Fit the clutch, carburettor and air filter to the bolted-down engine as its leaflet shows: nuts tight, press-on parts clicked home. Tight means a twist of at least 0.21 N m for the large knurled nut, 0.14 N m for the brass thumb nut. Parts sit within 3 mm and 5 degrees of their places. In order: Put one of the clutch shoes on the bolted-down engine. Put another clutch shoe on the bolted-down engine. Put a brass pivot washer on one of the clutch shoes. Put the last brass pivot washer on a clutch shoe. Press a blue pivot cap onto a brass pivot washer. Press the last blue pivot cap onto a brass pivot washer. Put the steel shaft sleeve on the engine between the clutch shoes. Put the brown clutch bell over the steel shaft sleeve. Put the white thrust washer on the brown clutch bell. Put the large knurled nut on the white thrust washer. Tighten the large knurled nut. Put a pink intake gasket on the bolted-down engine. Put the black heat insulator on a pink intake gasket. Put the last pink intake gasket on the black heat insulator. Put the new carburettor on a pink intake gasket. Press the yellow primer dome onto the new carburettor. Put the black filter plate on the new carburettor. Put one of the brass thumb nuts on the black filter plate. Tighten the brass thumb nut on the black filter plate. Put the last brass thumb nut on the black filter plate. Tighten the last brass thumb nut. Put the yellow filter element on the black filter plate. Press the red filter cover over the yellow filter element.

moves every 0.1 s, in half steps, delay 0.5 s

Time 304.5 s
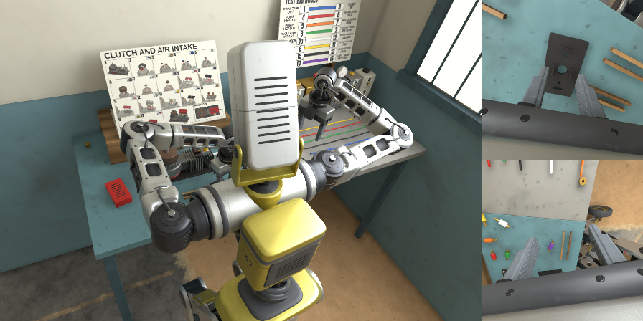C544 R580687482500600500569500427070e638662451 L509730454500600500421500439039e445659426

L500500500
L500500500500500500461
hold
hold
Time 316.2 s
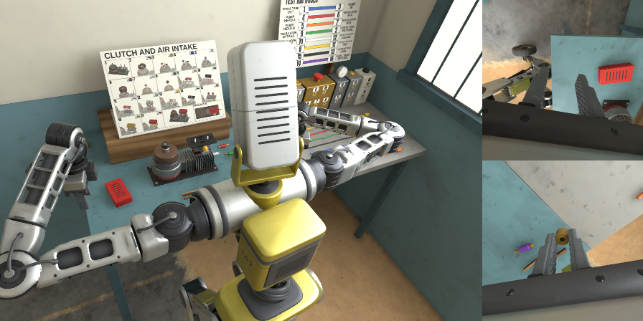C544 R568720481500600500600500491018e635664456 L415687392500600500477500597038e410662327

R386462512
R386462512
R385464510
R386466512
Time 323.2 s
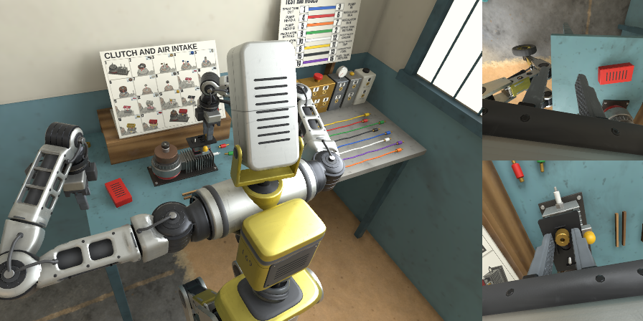C544 R491704488500600500549500413026e562654485 L415687392500600500477500597038e410662327

R500500500500396500500
R500500500500436500500
R500500500499476498500
hold
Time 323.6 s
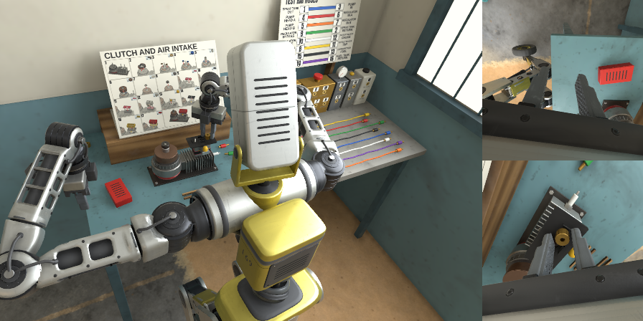C544 R491704488500600500595500470026e562656485 L415687392500600500477500597038e410662327

hold
R500500500500502500474
hold
hold
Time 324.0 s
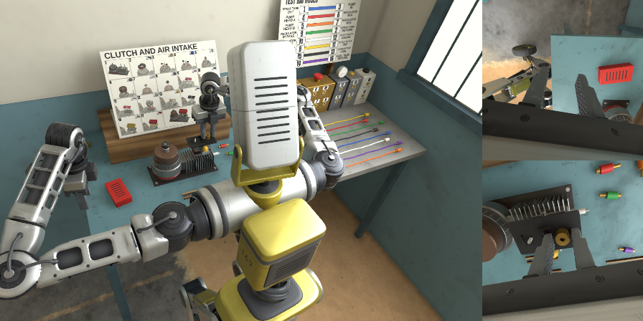C544 R491704488500600500587500549026e562656486 L415687392500600500477500597038e410662327

hold
R500500500501508502500
R500500500501548502500
R500500500500590500500
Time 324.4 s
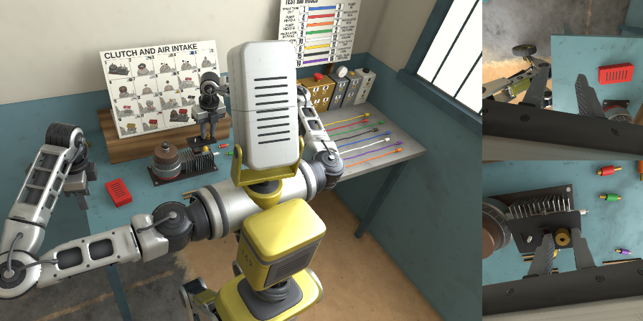C544 R491704488501600500586500550018e562656485 L415687392500600500477500597038e410662327

R500500500500610500500
R500500500500614500500
R500500500500614500500
R502500499500614500500
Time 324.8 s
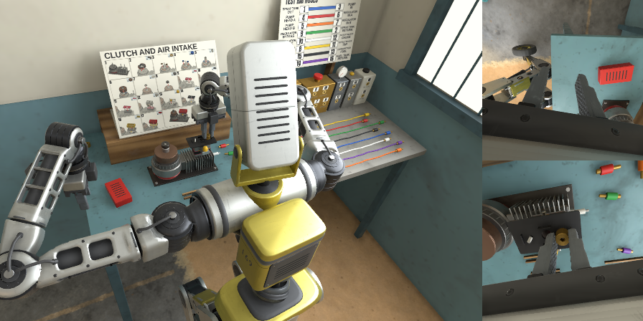C544 R491704488500600500590500544018e562656485 L415687392500600500477500597038e410662327

R502500499500614500500e502490499
R502500499500612500500
R502500499500612500500
R502500499500614500500
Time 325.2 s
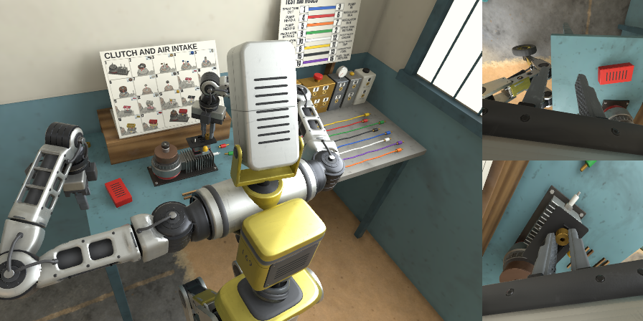C544 R490704488500600500593500464018e562655485 L415687392500600500477500597038e410662327

R502500499500614500500
R502502499500614500500
R502502499500614500500e499488498
R501502497497612499500
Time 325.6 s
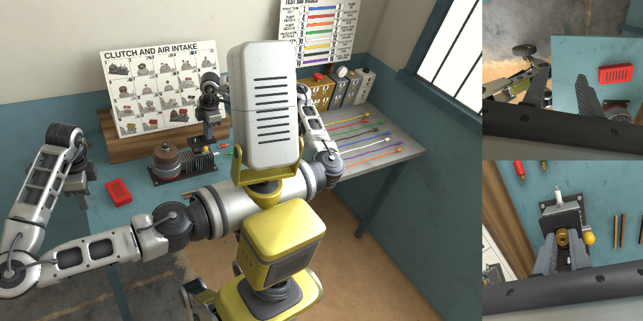C544 R490704488500600500534500406018e562654485 L415687393500600500477500597038e410662327

R501502497497612499500
R501502497500614500500
R501502497500614500500
R501502497498612501500
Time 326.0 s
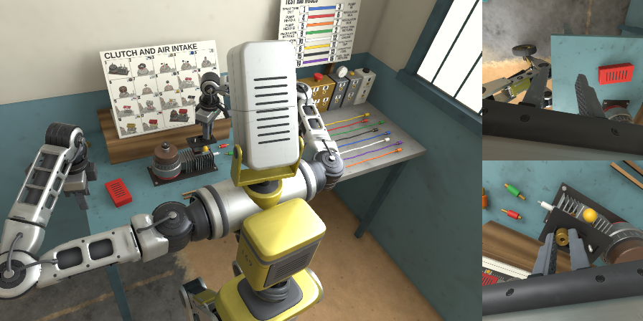C544 R490704488500600500450500413018e563653485 L415687392500600500477500597038e410662327

R501502497497612499500
R501502497497614499500e498486496
R499502498500614500500
R499502498500606500514
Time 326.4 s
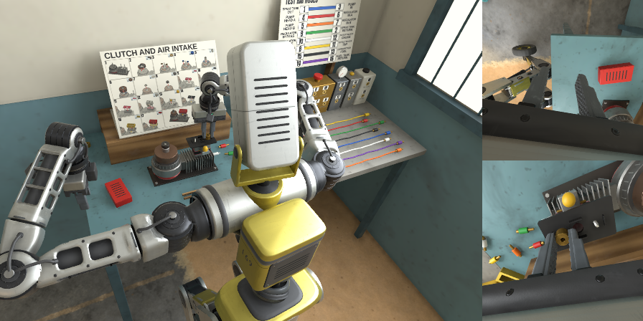C544 R490704489499600500402500481018e563651485 L415687393500600500477500597038e410662327

R499502498500566500508
R500500500
hold
R501500502498492501500
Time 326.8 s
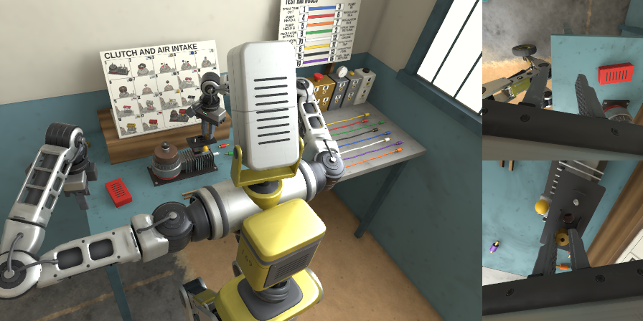C544 R491704489499600500415499553018e563648484 L415687393500600500477500597038e410662327

R500500500500452500500
R500500500500410500500
R500500500500390500500
R500500500500388500500
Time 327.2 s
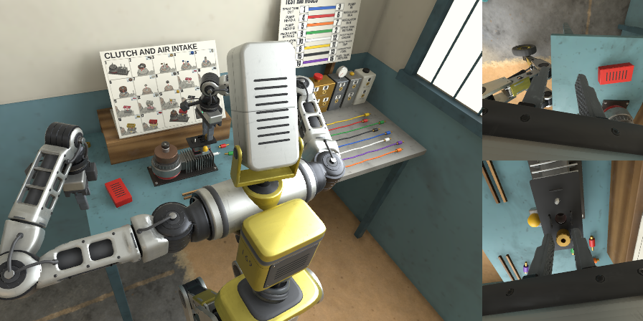C544 R490704488500600500452499588026e563647484 L415687392500600500477500597038e410662327

R500500500500388500500
R500500500500386500500
R500500500500386500500
R500500500501388502500
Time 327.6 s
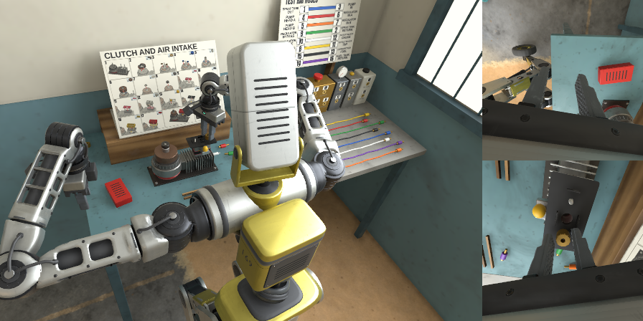C544 R490704488499600500418500557026e563648484 L415687392500600500477500597038e410662327

R500500500501388502500e503502501
R500500500502386499500
R500500500502386499500
R500500500500388500500
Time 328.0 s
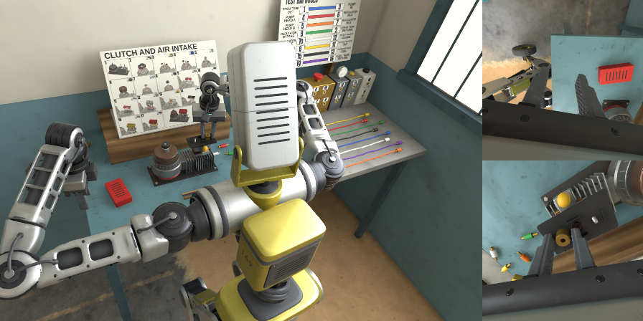C544 R491704488500600499401500486026e563651485 L415687392500600500477500597038e410662327

R500500500500388500500
R500500500500386500500
R500500500500386500500
R500500500500388500500
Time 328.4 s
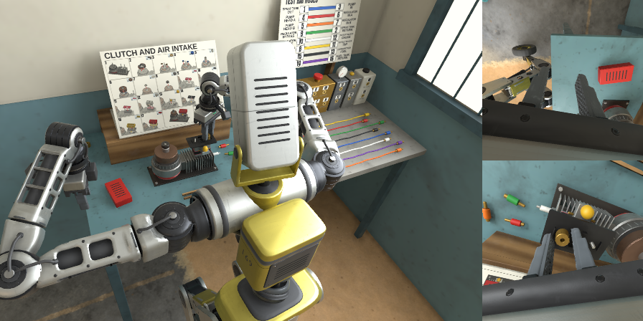C544 R490704488500600500456500410026e563652485 L415687392500600500477500597038e410662327

R500500500500388500500
R500500500500386500500
R500500500500386500500
R500500500500386500500e500498500
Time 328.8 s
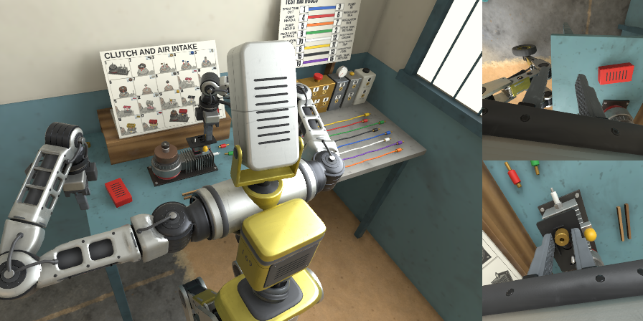C544 R490704488500600500539500408026e562654485 L415687392500600500477500597038e410662327

R500500500500388500500
R500500500500396500500
R500502500500434500500
R500500500500476500500
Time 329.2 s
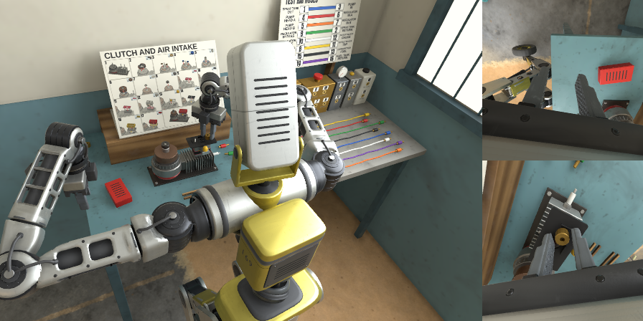C544 R491704488500600500595500469026e562656485 L415687392500600500477500597038e410662327

hold
hold
R500500500500502500474
hold
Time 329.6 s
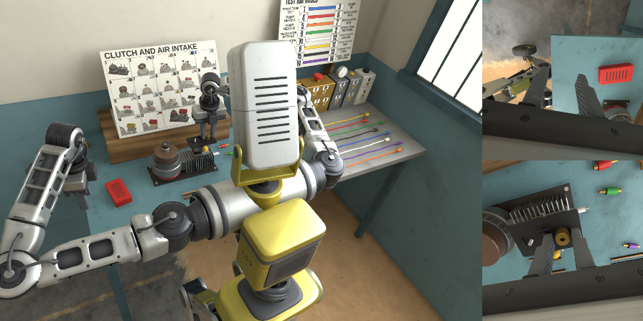C544 R491704488500600500592500540026e563656486 L415687392500600500477500597038e410662327

hold
hold
R500500500500508500500
R500500500500548500500
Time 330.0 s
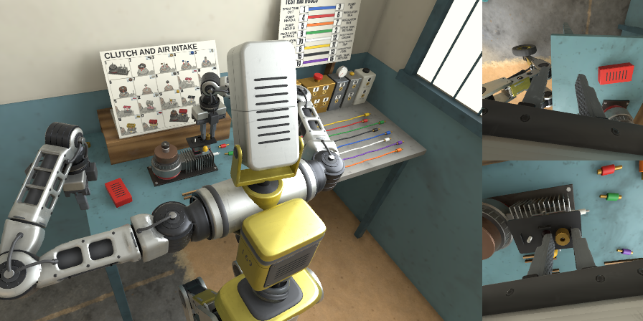C544 R491704488500600500587500550026e563656486 L415687392500600500477500597038e410662327

R500500500500590500500
R500500500500608500500
R500500500500612500500
R500500500500612500500
R500500500500612500500
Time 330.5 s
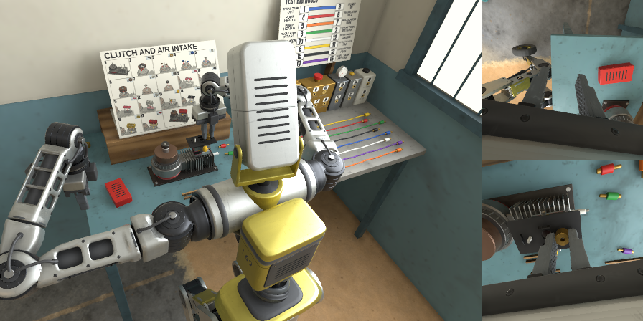C544 R491704488500600500588500547018e563656486 L415687392500600500477500597038e410662327

R500500500500614500500e499488498
R502500499500614500500
R502500499500612500500
R502500499500612500500
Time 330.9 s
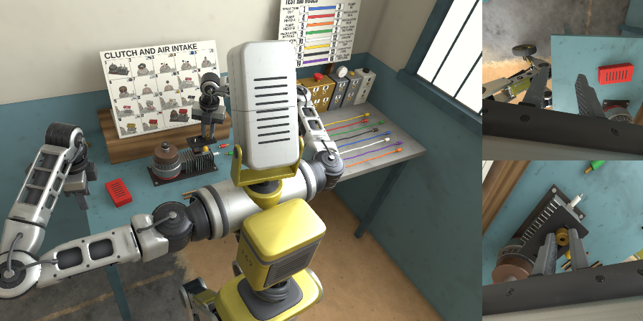C544 R490704488500600500596500474018e562656485 L415687392500600500477500597038e410662327

R502500499500614500500
R502500499500614500500
R502500499500612500500
R502500499500612500500e504488498
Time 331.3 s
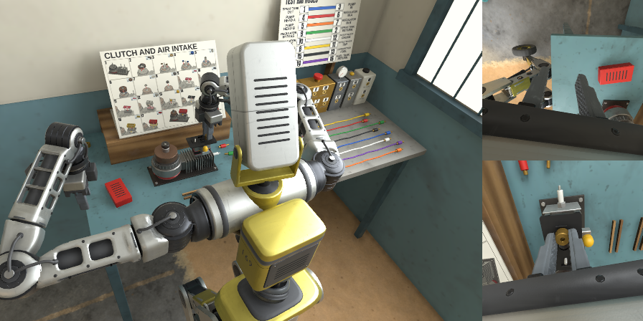C544 R490704488500600500543500410018e562654485 L415687392500600500477500597038e410662327

R501500497498612501500
R501500497498612501500
R501500497500614500500
R501500497500614500500
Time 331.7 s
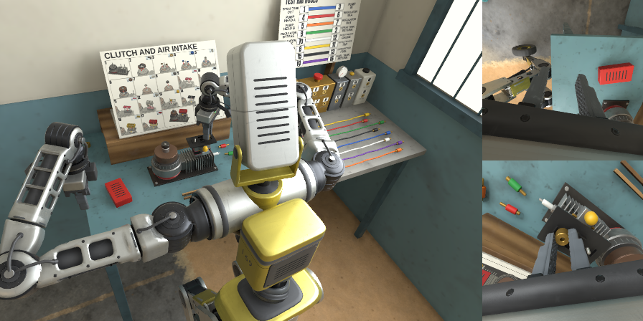C544 R490704489500600500460500408018e562653485 L415687393500600500477500597038e410662327

R501500497498612501500
R501500497498612501500
R501500497498612501500e498482496
R499500498500604500515
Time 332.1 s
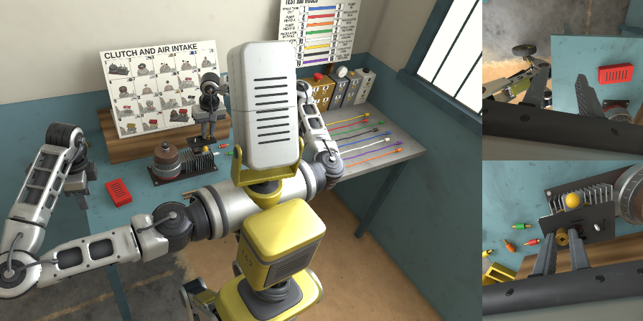C544 R490704489500600500409500460018e563651485 L415687393500600500477500597038e410662327

R499500498500566500508
hold
hold
R500500500500492500500
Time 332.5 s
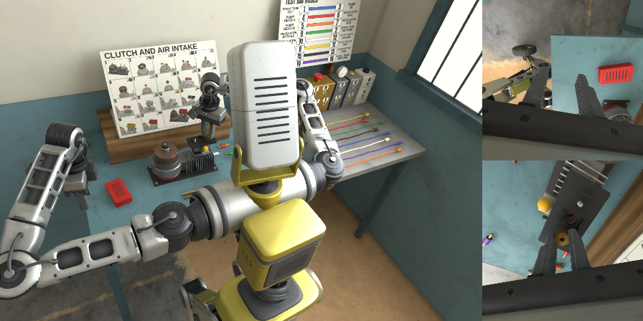C544 R491704489500600500410499543018e563649485 L415687393500600500477500597038e410662327

R500500500500452500500
R500500500500410500500
R500500500500390500500
R500500500499388498500
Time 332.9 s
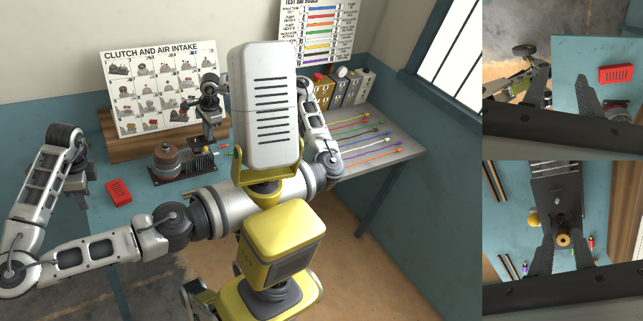C544 R490704488500600500451499587026e563647484 L415687392500600500477500597038e410662327

R500500500499388498500
R500500500500386500500
R500500500501386502500
R500500500500386500500
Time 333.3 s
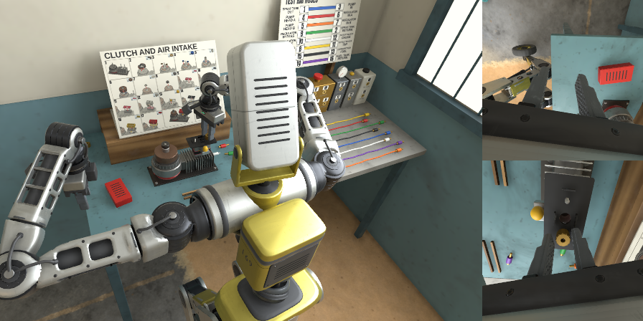C544 R490704488500600500431499572026e563648484 L415687392500600500477500597038e410662327

R500500500500386500500
R500500500500388500500
R500500500500388500500
R500500500500386500500
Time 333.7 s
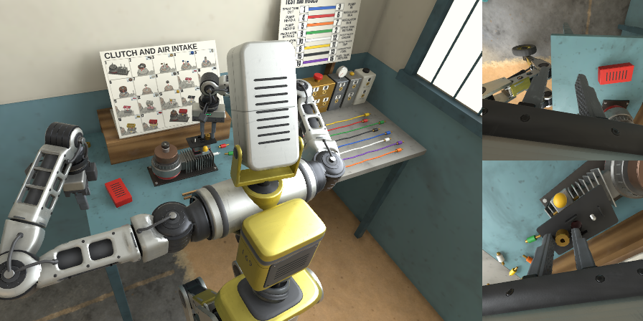C544 R490704488500600500401500485026e562650485 L415687392500600500477500597038e410662327

R500500500500386500500
R500500500500388500500e500500500
R500500500500388500500
R500500500500386500500
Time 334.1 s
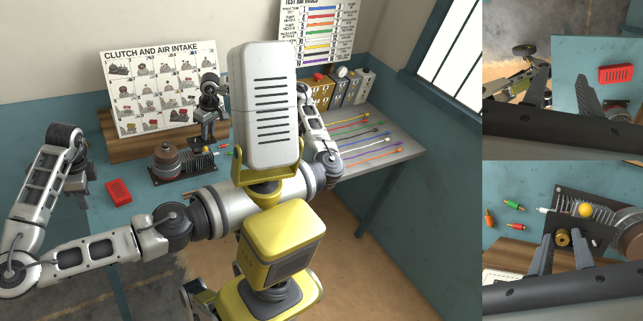C544 R491704488500600500447500415026e562653485 L415687392500600500477500597038e410662327

R500500500500386500500
R500500500500386500500
R500500500500388500500
R500500500500388500500
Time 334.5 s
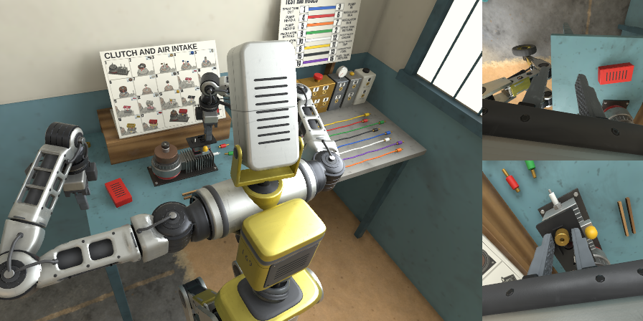C544 R491704488500600500519500402026e562654485 L415687392500600500477500597038e410662327

R500500500500386500500
R500500500500394500500
R500500500499434498500
hold
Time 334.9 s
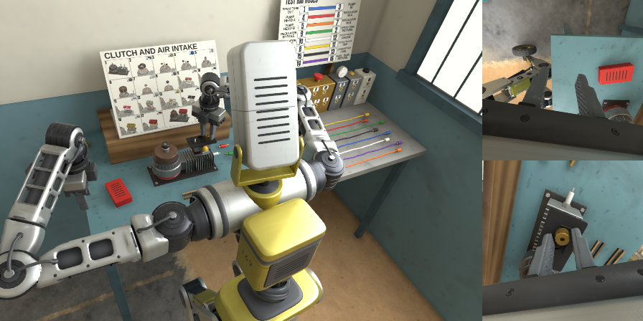C544 R490704488500600500592500461026e562655485 L415687392500600500477500597038e410662327

hold
hold
R500500500501500502474
hold
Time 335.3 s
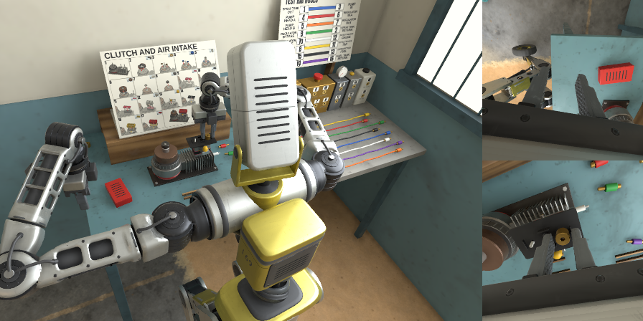C544 R490704488500600500594500533026e562657486 L415687392500600500477500597038e410662327

R500500500500500500500
hold
R500500500500526500500
R500500500500570500500
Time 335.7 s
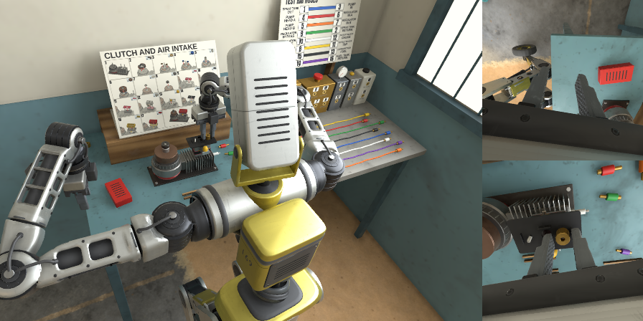C544 R490704488500600500586500550026e562657486 L415687392500600500477500597038e410662327

R500502500500602500500e502490499
R500502500500612500500
R500502500500612500500
R500502500500612500500
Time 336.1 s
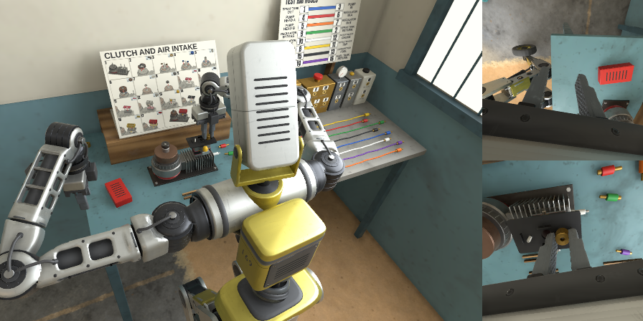C544 R491704488500600500586500550018e562657486 L415687392500600500477500597038e410662327

R500502500500614500500
R502502499500614500500
R502502499500614500500
R502502499500612500500
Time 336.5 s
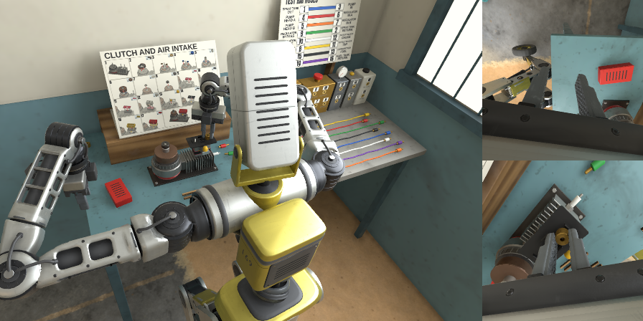C544 R490704488500600500599500486018e562655485 L415687392500600500477500597038e410662327

R502502499500612500500e504488498
R502502499500614500500
R502502499500614500500
R502502499500612500500
